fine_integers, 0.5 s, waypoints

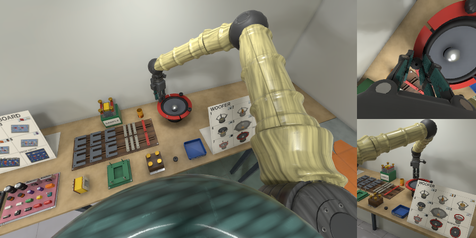R 855 -150 138, 0 0 -100, -90 -45 0, 25. Base. Head -19 52. Camera 121 -25 846, 58 -20 -79, -33 -94 0
85515,-15045,13781,26700,-16542,48,2496,0,0,0,-3342,9076

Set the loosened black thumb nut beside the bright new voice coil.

86006,-13881,18047,25927,-17761,37,1725,-3,0,1,-3340,9075
